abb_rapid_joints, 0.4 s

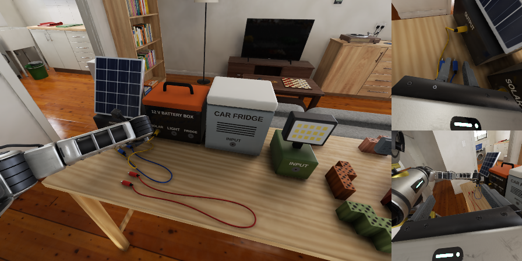R joints 9 30 33 138 -54 87 -22, 263 -170 354, 10 99 -7, 99 -10 -5, 110. L joints 48 48 -61 91 -164 94 99, 526 412 57, 35 66 -67, 88 -47 0, 28. Torso joints 406. Base. Camera 123 22 491, 76 20 -62, 25 -97 0
T_ROB_R: MoveAbsJ [9.1,30.3,32.7,138.2,-53.7,87.4,-21.7], vmax, fine, tool0;
T_ROB_R: g_MoveTo 110.0;
T_ROB_L: MoveAbsJ [48.2,48.2,-61.3,90.9,-163.9,93.8,98.8], vmax, fine, tool0;
T_ROB_L: g_MoveTo 28.5;
Set_torso [406.5];
Set_base [0.0,0.0,0.0];

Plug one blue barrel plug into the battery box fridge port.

T_ROB_L: MoveAbsJ [48.7,46.1,-66.8,84.0,-164.1,88.6,103.0], vmax, fine, tool0;
